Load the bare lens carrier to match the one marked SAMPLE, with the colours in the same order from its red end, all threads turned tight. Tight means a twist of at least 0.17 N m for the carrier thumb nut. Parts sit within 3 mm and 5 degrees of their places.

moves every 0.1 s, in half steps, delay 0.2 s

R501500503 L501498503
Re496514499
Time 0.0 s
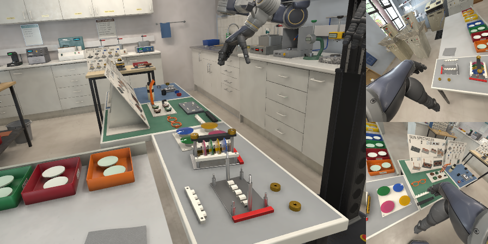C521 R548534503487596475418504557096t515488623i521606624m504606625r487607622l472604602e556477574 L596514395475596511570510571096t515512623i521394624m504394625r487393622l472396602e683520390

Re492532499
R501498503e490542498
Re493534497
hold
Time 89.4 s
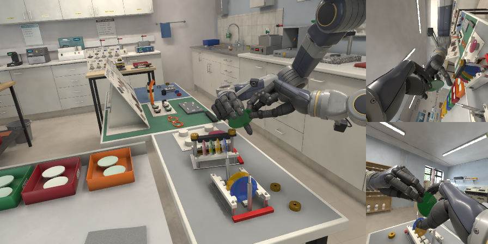C521 R535559402521547414454427449081t514499624i524594625m506594625r490541564l478539558e603554491 L542554403412544516514557419000t515459625i524446626m506445625r490459557l478459551e636569315

Rr500499501l500500501 Lr500498499
Rr500499501
hold
R501498503r500500501 L504502495498500499500
R497488525503502499500 L507512477494500500500
R493478547507506498500e510474530 L507522458490500498500
R494486555517514496500e524464539 L500526455481498495500e487476450
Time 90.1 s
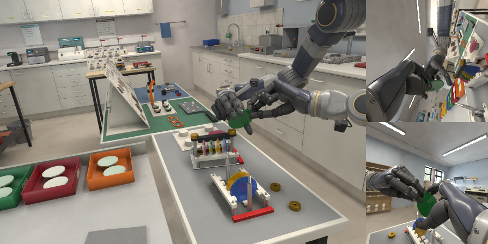C521 R535559402521547414454427449081t514499624i524594625m506594625r490540566l478539559e603554491 L542554402412545516514556418000t515459625i524446626m506445625r490457556l478459551e636569315

R496500556524520492500e536462541 L488526459471498491500e459472455
R498510557526524493500e539460538 L479524466467500492500
R496514556528524494500 L473526470465500491500
R496516556529524492500 L472532477465498491500
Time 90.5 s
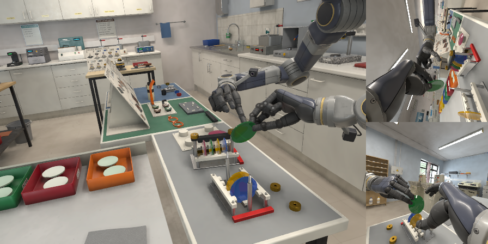C521 R533558414515556418446436446081t514499624i524594625m506594625r490540566l478539559e608548499 L541560393414550508516543411000t515459625i524446626m506445625r490457556l478459551e633563304

R497518554529522492500 L476540485469498492500
R497520554528522494500e525448531 L488550491477498493500
R497520552526524493500e521444529 L497560497486498497500
R500520551526524493500 L503558499494500498500
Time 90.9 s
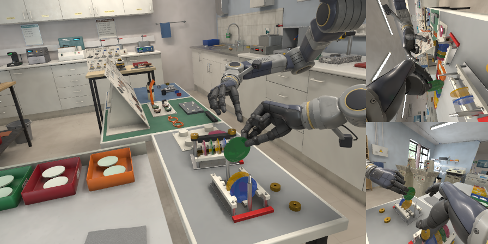C521 R531562427505572431432451445081t514499624i524594625m506594625r490540566l478539559e616538507 L535568387417556494519517403000t515459625i524446626m506445625r490457556l478459551e619557299

R497522552528524494500 L503548499
R496524550529524492500 L503528499500500500500
R496526550529522492500
R496526550529522492500e476408523
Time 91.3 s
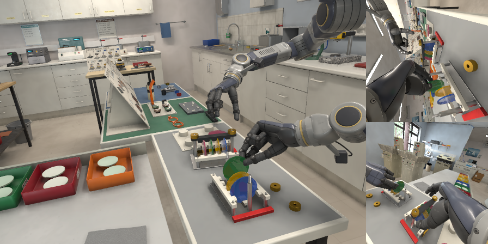C521 R529568440498585447420467450081t514499624i524594625m506594625r490540566l478539559e620525513 L534580387418557490520510403000t515459625i524446626m506445625r490457556l478459551e621559301

R497526548529524492500
R497524542526522495500
R497520535521518495500e448404502
R498520533519516494500e456436496
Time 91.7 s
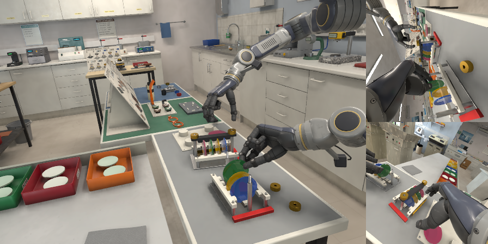C521 R528575452496595468410483460081t514499624i524594625m506594625r490540566l478539559e616505518 L534581387418557489520510403000t515459625i524446626m506445625r490457556l478459551e621559302

R498524533519516494500e485496499
R498524533522518493500e507540503
R498528533524520494500e513562500 Le498498499
R497534531524520494500
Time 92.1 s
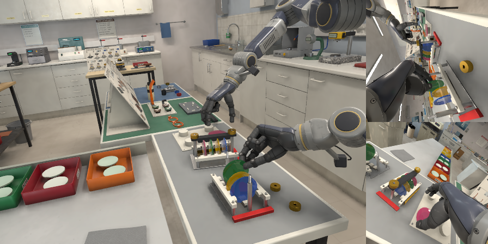C521 R527580460497598483405492470081t515499624i524594625m506594625r490540566l478539559e608493518 L534581387418557489520510403000t515459625i524446626m506445625r490457556l478459551e621559302

R497526520519516496500
R499510508
hold
hold
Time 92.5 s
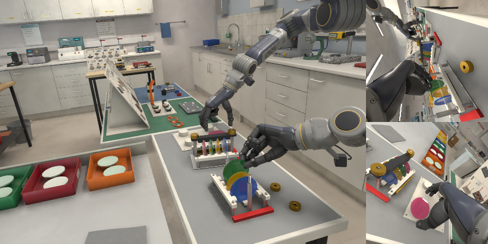C521 R526587468500600499401500483081t515499624i524594625m506594625r490540566l478539559e610506517 L534581387418557489520510403000t515459625i524446626m506445625r490457556l478459551e621559301

L503500497
L503506497t501489496i499506498m499505498
L501512496t501491497i499505498m500503499
L501516496t501493497i499504498
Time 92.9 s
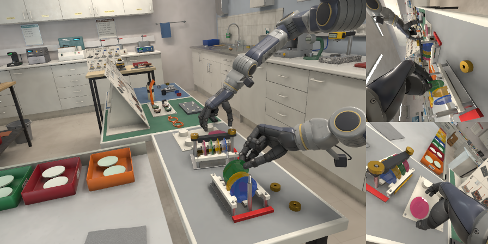C521 R526587468500600500401500483081t515499624i524594625m506594625r490540566l478539559e610506517 L534581387418557489520510403000t515459625i524446626m506445625r490457556l478459551e622559301

L501520496t501494498i499504499m500502499r500500501l500500501
L503516499t501494498i499503499r500501502l500500502
L503510499t501495499r500501503l501501503
hold
